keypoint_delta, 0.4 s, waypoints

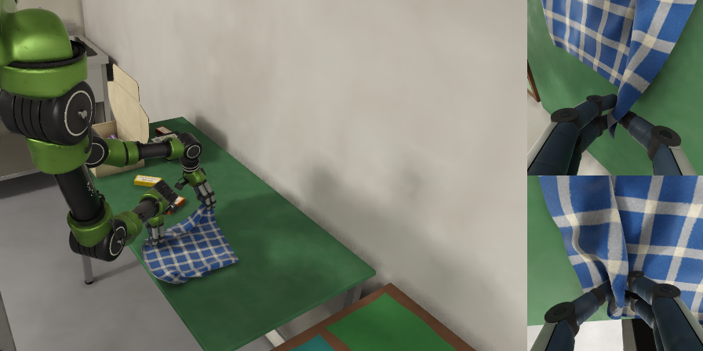R -277 1048 1250, 0 100 0, 59 0 -81, 0, tips 0 -5 144, 12 5 147, -12 5 146. L -110 999 1406, 51 79 -34, -48 59 65, 0, tips 0 2 145, 12 -5 147, -12 -2 147. Base. Camera 1071, 4 52 85, 100 -9 0

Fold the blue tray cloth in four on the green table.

R500500500466500547534501453t500468501i500532499m500532501 L500500500500500500500500500t500472481i500525487m500523486 B500500500
